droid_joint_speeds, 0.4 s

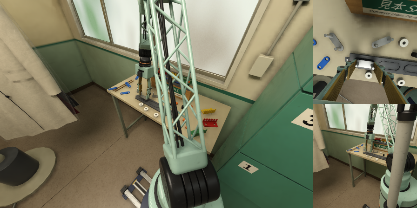R joints 39 36 109 10 40 43, 590 -408 62, 0 14 -99, -100 0 0, 70. Torso joints 80. Base. Camera 31 144 665, 45 -58 -68, -79 -61 0

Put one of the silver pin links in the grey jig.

[-0.03, 0.01, 0.03, -0.03, -0.08, 0.03, 0.66, 0.000, 0.000, 0.000, 0.000]
